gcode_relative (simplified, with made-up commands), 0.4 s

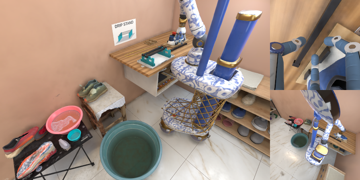R 354 -208 906, 0 0 -100, 100 -4 0, 43, tips 0 -29 147, 26 15 147, -25 15 147. Base. Camera -352 1008 1409, 59 -49 -64, -67 -74 -5

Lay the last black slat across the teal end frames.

G91 G1 X1.4 Y-2.0 Z-17.1 A0.0 B0.0 C0.0 S42.7
